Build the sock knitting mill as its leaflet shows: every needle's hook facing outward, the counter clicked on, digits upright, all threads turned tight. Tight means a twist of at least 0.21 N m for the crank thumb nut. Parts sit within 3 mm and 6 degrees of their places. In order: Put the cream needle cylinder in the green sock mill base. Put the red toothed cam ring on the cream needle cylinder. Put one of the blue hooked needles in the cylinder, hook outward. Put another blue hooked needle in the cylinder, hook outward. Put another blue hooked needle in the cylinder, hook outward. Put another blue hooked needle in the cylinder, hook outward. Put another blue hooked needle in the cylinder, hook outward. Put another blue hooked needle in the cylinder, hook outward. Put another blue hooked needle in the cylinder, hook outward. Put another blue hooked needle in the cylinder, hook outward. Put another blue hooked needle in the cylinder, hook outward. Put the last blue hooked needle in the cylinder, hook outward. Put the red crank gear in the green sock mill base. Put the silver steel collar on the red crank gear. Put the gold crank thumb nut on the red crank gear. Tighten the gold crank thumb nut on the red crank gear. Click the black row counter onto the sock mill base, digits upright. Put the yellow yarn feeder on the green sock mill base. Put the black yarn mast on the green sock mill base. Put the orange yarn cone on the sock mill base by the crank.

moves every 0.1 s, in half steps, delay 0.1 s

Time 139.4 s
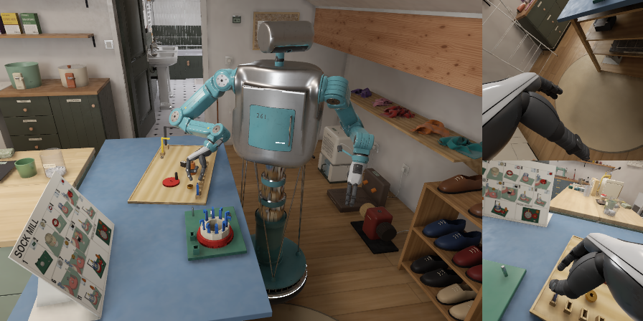C527 R455671541500585448400500501011t515529624i515565626m507543574e431633617 L615677522502599515529485594096t515512623i521394624m504394625e636633607

R506508505
hold
hold
hold
R504514508498502499500
R505526514496502499500t500502501i500496500
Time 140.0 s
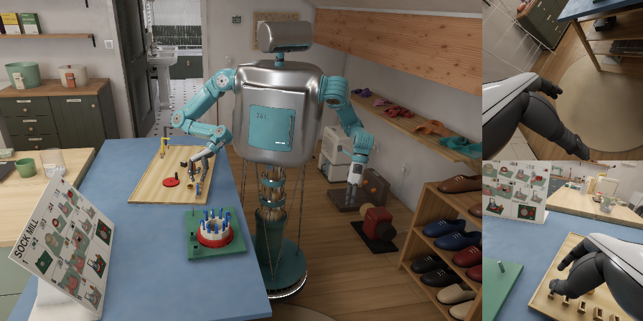C527 R456673542499585448400500502011t515529624i515565626m507543574e432635618 L615677522502599515529485594096t515512623i521394624m504394625e636633607

R504534511t500504501i500494500
R502534504t500504500i500494500
R500522500t500506500i501493500
Rt500506500i501494500
Rt500505500i501493500
